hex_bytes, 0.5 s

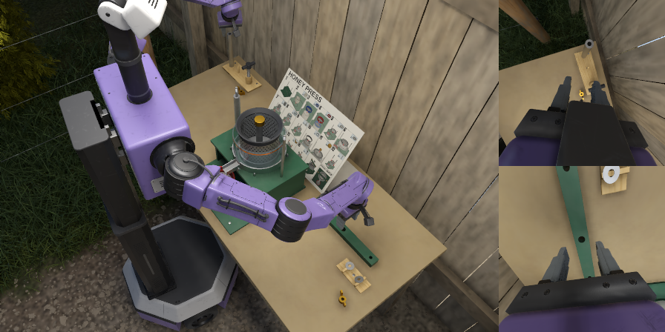R 319 1302 724, 0 100 0, -81 0 -58, 52. L -97 1112 1523, -6 91 40, 99 1 14, 40. Base. Camera 1394, -1 80 59, 100 1 0

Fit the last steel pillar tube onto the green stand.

80080080080080080072EB28847B157C587787292D800800800
